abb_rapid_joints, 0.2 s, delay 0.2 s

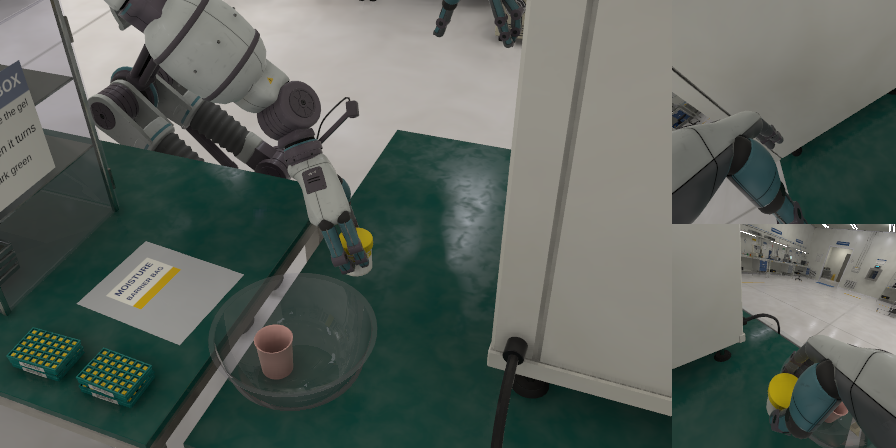R joints 17 130 -12 119 53 -41 140, 683 -563 847, 30 14 -94, 43 -90 0, 46, tips 22 24 153, 30 90 155, 6 90 155. L joints 131 26 -75 109 62 -98 77, 736 -47 1012, 0 0 -100, -100 0 0, 119, tips 22 14 152, 30 -130 154, 6 -130 154. Torso joints 270. Camera 1087 -1463 1674, -34 71 -62, 92 40 -5
T_ROB_R: MoveAbsJ [17.3,130.2,-12.1,118.8,53.2,-40.8,139.7], vmax, fine, tool0;
T_ROB_R: g_MoveTo 45.7;
T_ROB_R: Set_thumb [21.8,23.6,153.0];
T_ROB_R: Set_index [30.3,89.8,155.0];
T_ROB_R: Set_middle [5.6,89.6,154.8];
T_ROB_L: MoveAbsJ [130.5,26.5,-74.8,109.1,61.9,-98.4,76.5], vmax, fine, tool0;
T_ROB_L: g_MoveTo 119.0;
T_ROB_L: Set_thumb [21.6,13.5,151.9];
T_ROB_L: Set_index [29.9,-129.7,153.6];
T_ROB_L: Set_middle [5.8,-130.2,154.5];
Set_torso [269.9];

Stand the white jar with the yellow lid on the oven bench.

T_ROB_R: MoveAbsJ [13.7,131.5,-4.6,124.1,48.4,-39.5,139.3], vmax, fine, tool0;
T_ROB_R: g_MoveTo 30.8;
T_ROB_R: Set_thumb [23.4,41.7,150.0];
T_ROB_R: Set_index [29.9,77.1,152.6];
T_ROB_R: Set_middle [5.9,83.2,153.4];
T_ROB_L: MoveAbsJ [130.4,26.5,-74.9,109.1,61.8,-98.3,76.6], vmax, fine, tool0;
Set_torso [270.9];
